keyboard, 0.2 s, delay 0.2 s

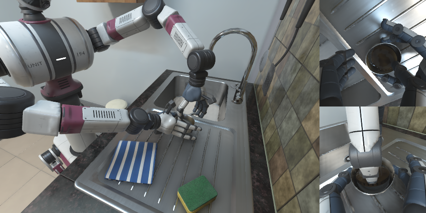R 105 433 488, 80 41 44, 49 0 -87, 77, tips 0 -49 145, 23 78 145, 0 46 147, -23 78 145. L 130 407 504, -5 100 -3, -86 -5 -50, 80, tips 0 51 145, 23 -46 146, 0 -47 146, -23 -47 146. Camera 1375, 0 58 81, 100 0 0

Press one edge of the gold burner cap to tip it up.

R> x15 L> d5 r4 w2 k1 j1 x17
